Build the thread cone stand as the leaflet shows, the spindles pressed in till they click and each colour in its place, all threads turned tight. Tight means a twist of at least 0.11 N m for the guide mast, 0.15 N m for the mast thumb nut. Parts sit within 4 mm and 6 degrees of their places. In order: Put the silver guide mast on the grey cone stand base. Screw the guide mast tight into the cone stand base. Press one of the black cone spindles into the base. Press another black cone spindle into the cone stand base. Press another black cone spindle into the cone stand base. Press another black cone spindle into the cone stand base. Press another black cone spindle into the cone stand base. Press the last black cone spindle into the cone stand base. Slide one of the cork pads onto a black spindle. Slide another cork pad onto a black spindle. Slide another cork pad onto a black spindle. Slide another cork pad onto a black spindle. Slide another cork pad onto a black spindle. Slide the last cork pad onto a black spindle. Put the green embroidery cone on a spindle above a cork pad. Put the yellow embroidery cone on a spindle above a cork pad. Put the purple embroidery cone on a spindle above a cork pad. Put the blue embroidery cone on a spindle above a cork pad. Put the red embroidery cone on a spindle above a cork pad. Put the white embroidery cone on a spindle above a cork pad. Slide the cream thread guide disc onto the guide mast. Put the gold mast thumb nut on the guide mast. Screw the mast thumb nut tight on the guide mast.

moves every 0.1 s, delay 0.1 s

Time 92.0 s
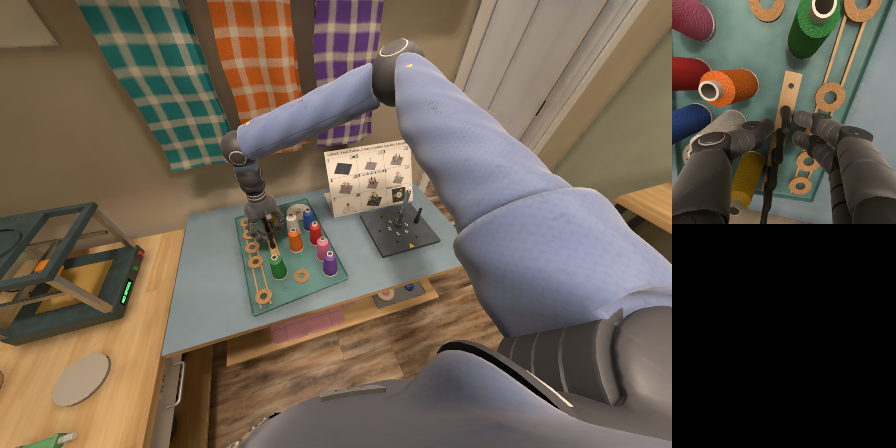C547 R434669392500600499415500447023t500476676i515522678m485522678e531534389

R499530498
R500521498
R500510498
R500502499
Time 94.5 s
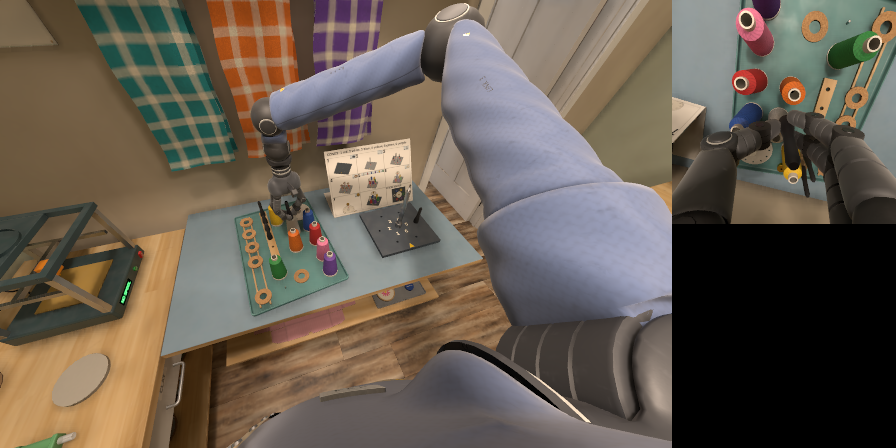C547 R461648405499600500415499447006t500485676i515513677m485515678e562519387

R548505524e538504497
R549506524i500491496e537506496
R549505524t500512495e536506495
R549505524e535505494
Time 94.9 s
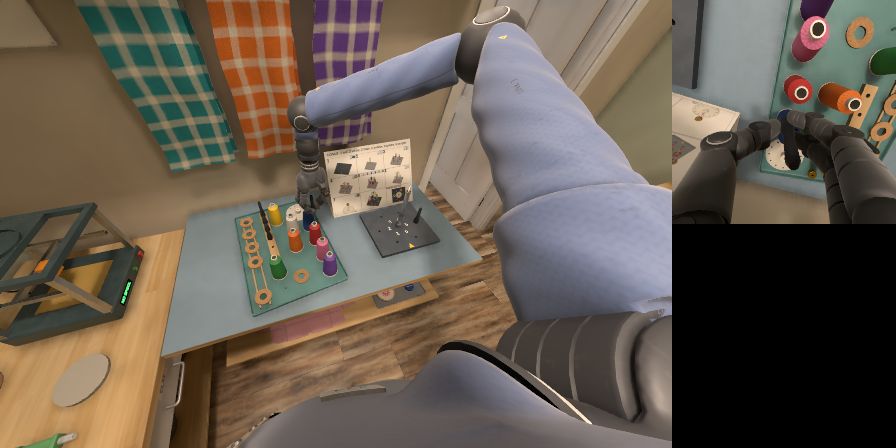C547 R482651416500600500415500447006t500485676i515513677m485515678e579521385

R549505524e534505493
R548505524e532506493
R548504524e529506493
R548504523e528505492
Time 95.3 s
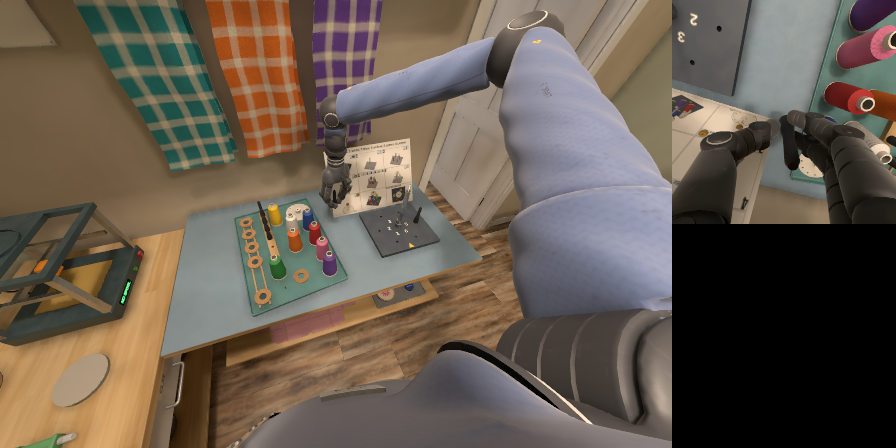C547 R506654429500600500415500447006t500485676i515513677m485515678e593522382

R549505523e527507492
R551505522e528507491
R551505518
R551505515e534520489
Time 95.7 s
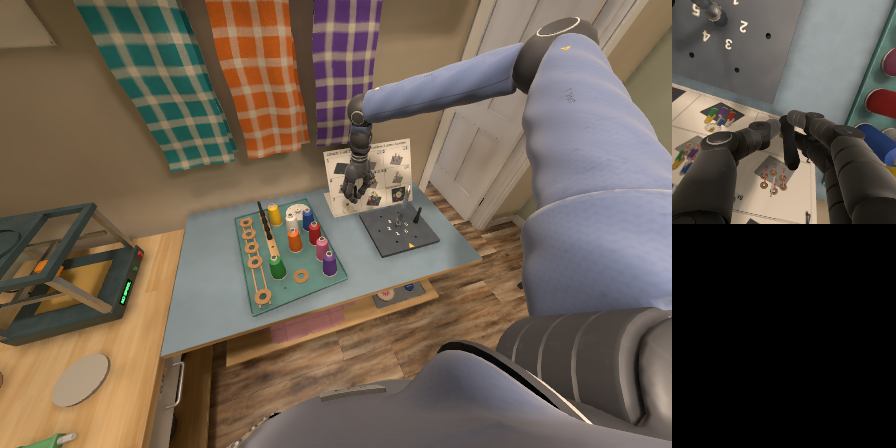C547 R526657437500600500415499447006t500485676i515513677m485515678e606524377

R553505512e534520488
R555505508e532512486
R554505504e530508485
R554505499e531507483
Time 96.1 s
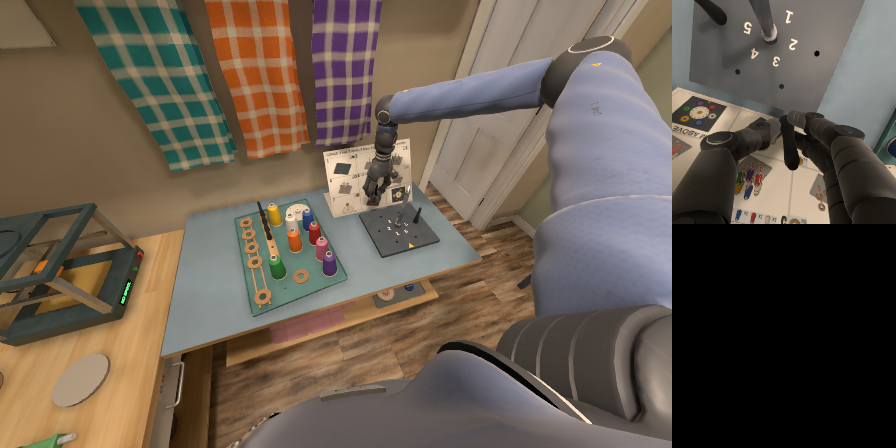C547 R549660442500600500415500447006t500485676i515513677m485515678e621530370

R551506496e530506482
R541510495500500500500e524512486
R527513496e518522491
R513509497e508518497
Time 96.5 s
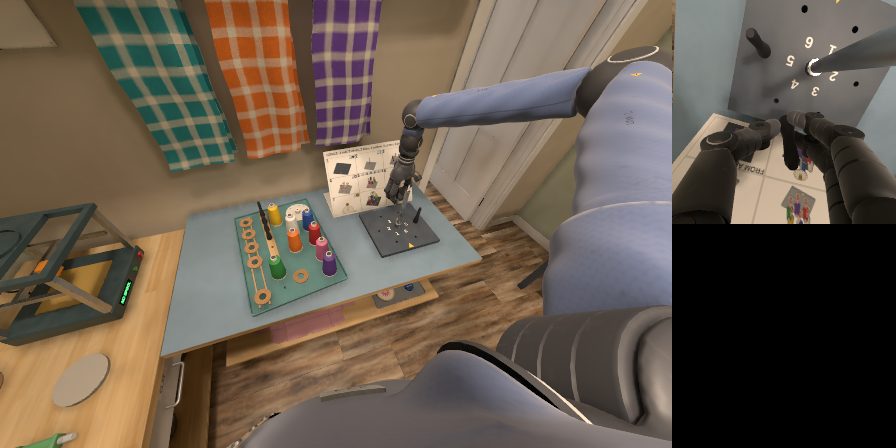C547 R569664442499600500415499447006t500485676i515513677m485515678e633535364

Re500508501
hold
hold
hold
